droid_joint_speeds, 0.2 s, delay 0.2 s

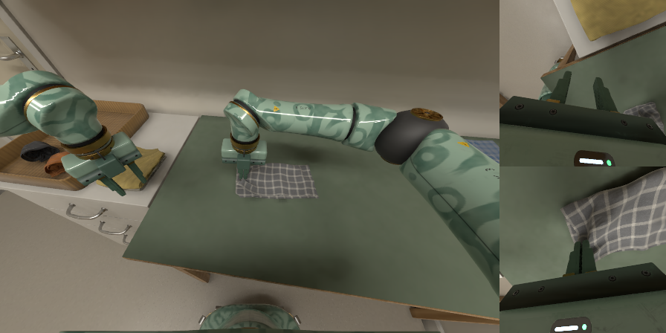R joints 97 10 -90 89 -128 104 47, 499 20 851, 0 6 -100, -2 -100 -6, 2. L joints 128 66 -115 125 -113 99 -108, 423 293 910, -1 -1 -100, 72 -69 0, 40. Torso joints 225. Base. Head 0 50. Camera 194 0 1253, 64 0 -77, 0 -100 0

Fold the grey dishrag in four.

[-0.03, -0.07, -0.07, -0.13, -0.04, -0.03, -0.04, 1.00, 0.00, -0.01, 0.00, 0.00, 0.00, 0.00, 0.01, 0.63, 0.000, 0.000, 0.000, 0.00, 0.00, 0.00]
